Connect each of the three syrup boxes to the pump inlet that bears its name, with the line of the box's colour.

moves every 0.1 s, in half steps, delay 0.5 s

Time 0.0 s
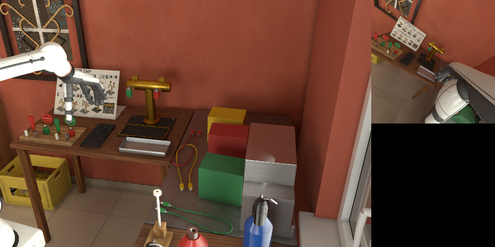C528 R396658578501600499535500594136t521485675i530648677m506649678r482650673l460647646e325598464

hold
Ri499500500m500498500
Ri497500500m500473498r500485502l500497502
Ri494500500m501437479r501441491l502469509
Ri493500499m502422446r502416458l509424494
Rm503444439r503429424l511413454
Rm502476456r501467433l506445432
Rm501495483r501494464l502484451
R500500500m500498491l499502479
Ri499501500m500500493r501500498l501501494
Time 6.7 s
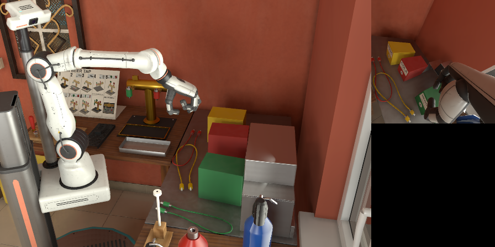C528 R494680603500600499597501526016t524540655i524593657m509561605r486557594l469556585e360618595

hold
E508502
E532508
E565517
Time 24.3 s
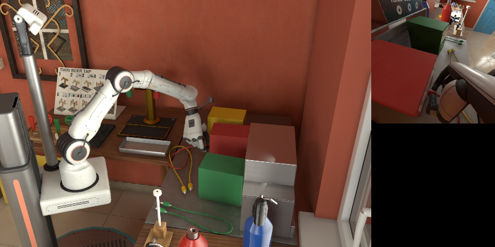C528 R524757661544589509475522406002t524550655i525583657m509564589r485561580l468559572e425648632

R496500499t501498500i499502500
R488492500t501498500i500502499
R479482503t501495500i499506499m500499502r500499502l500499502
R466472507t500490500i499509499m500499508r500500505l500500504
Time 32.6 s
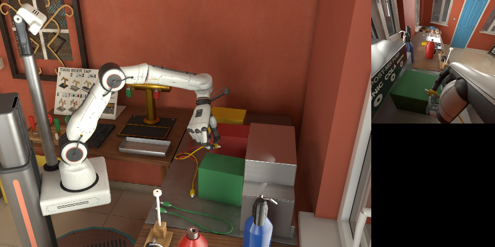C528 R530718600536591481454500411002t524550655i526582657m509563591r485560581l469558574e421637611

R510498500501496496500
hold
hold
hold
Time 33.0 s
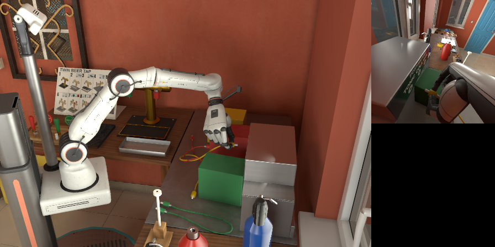C528 R547718602539592489471501404002t524549655i526582657m509564590r486561580l468559573e429643612

hold
hold
R509496495501494504500
R521494493503488507500
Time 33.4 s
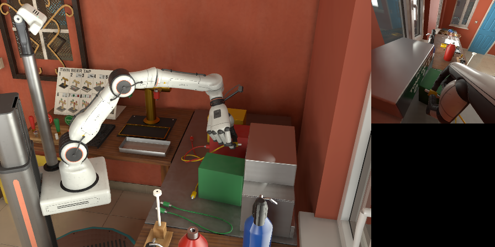C528 R550718602540591490473501404002t524550655i526582657m509564590r486561580l468559573e430644611

R527492494503486509500t503531481i507469479m500500499r500501499
R525492496501488506500
R515494496501492504500
hold
hold
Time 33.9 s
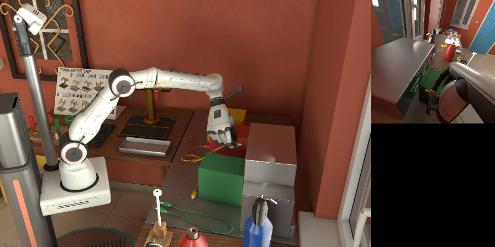C528 R550718602540591491475501403002t524550655i526582657m509564590r486561580l468559573e431644611

hold
hold
hold
hold
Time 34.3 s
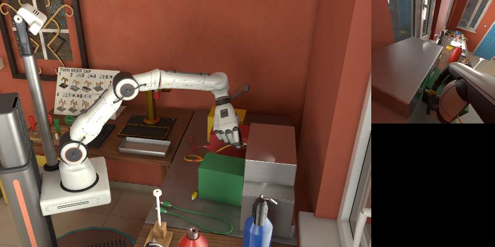C528 R556717601535594495483501401002t523550655i526582657m509564589r486561580l468559572e434647611

R500496500
R502496500t503530482i507469478
R506496499
R509498495
R505504493
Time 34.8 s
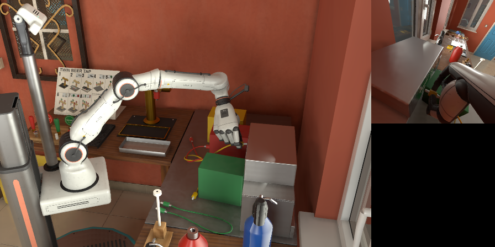C528 R556717601535593496483502401002t523550655i526582657m509564589r486561580l468559572e434647610

R503506494
R502498498
R504492501
R503488505
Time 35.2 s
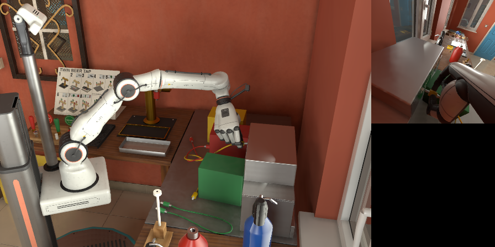C528 R557717601535593496483502401002t523550655i526582657m509564589r486561580l468559572e435647611

R503488505
R504494501
R503500494
R503502494
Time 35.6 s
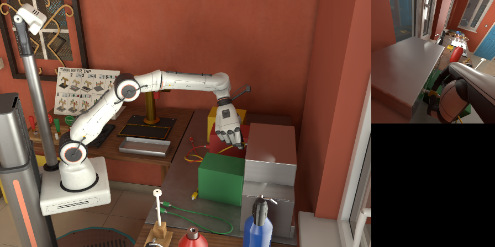C528 R557718600535594496483502401002t521550654i526583657m509564589r486561580l468559572e436648610

hold
hold
hold
hold
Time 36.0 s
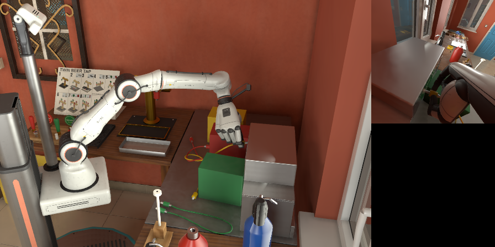C528 R558717601535594496483502401002t520550654i526583657m509564589r486561580l468559572e436649611

hold
R492498497
R486498500
R486498502
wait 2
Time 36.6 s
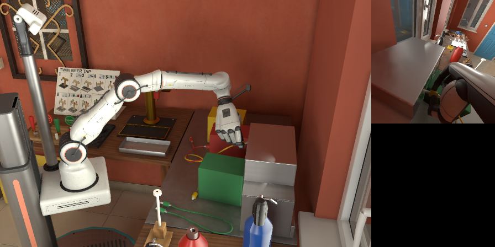C528 R558717601535593496483502401002t520550654i526583657m509564589r486561580l468559572e436649611

hold
hold
hold
R496498497
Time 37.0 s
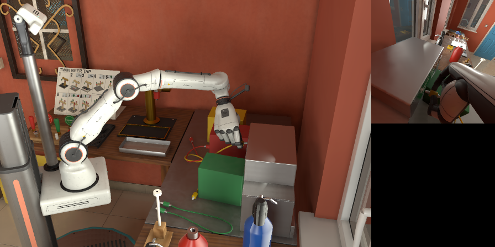C528 R556717601536593496483502401002t520550654i526582657m509564589r486561580l468559572e434647611

hold
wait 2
R506498499500510500500
R513498496500516502500
R511504496500512502500
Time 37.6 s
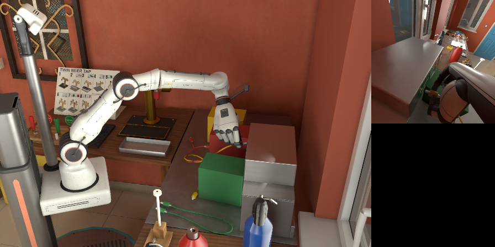C528 R556717601535593496483502401002t520550654i526582657m509564589r486561580l468559572e434647611

R505506493
R501500496
R502492500
R503488505
R503486505
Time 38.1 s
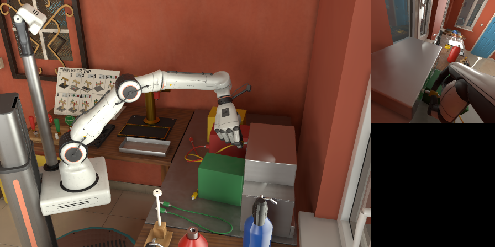C528 R557717601534594493477501403002t520550654i526582657m509564589r486561580l468559572e438651611

R504492501t505529483i507468476
R503500496
hold
R503500496
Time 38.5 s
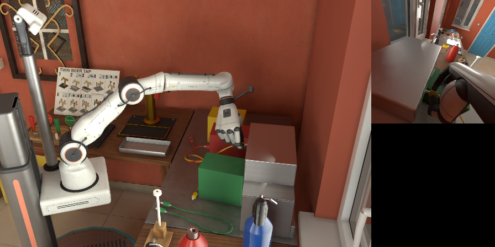C528 R557718600534594493475501403002t520550654i526583657m509564589r486561580l468559572e439652612

R503500496
hold
hold
R494498497
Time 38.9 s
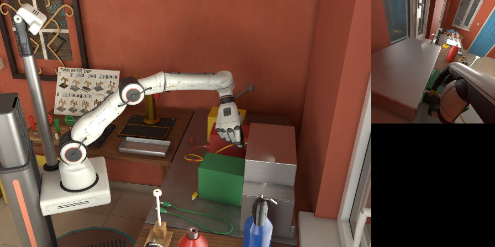C528 R558717601534594492475501403002t519550654i526583657m509564589r486561580l468559572e440653612

R486500500
R486500500503504509500
R492498501504508515500
R498500500504506513500
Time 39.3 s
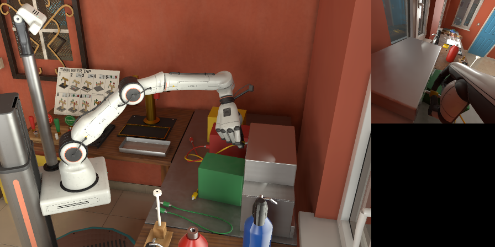C528 R558717601534594492475501403002t518550654i526583657m509564589r486561580l468559572e439653612

hold
hold
hold
R507498497500502500500
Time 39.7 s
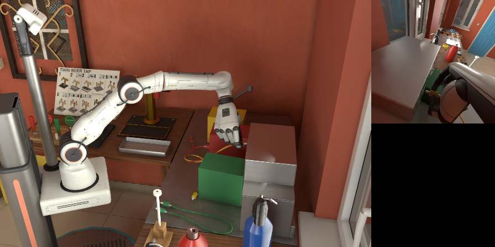C528 R556717601534594493475501403002t519550654i526582657m509564589r486561580l468559572e439652612

R513500496500504500500
R509506493500504500500
R503506494
R500498498
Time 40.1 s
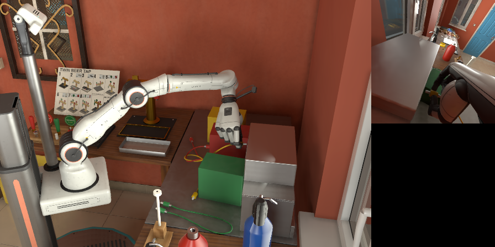C528 R556717601527596493471501404002t519550654i526582657m509564589r486561580l468559572e443657612

R500494502
R501490504
R501488504
R502494502
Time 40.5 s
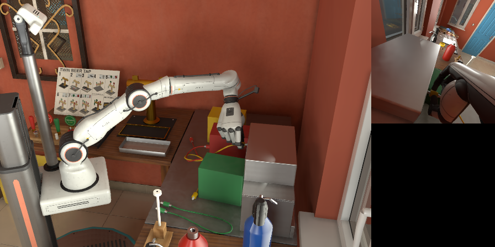C528 R558718600527596493469501405002t519550654i526582657m509564589r486561580l468559572e445661612

R500498498
R500498498
Rt507529483
R500498500
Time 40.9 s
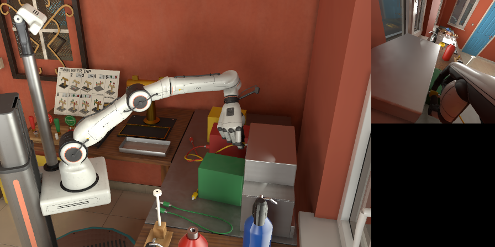C528 R558717600527596492469501405001t519551654i526583657m509564589r486561580l468559572e446661613

hold
R502498500
R510496500500502500500
R517496497500506500500
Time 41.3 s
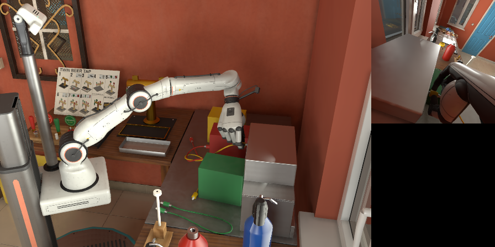C528 R558717600527596492469501405001t519551654i526583657m509564589r486561580l468559572e446662613

R521496495500506500500
R521496495500506498500
R515500496e539592506
R509500497t512529483i507469478e521554506
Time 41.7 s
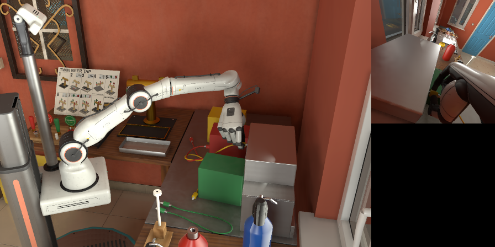C528 R558718600527596492469501405001t519550654i526583657m509564589r486561580l468559572e446662613

Re502502500
R498498498498494500500
R490498498498492502500
R486500500500494502500
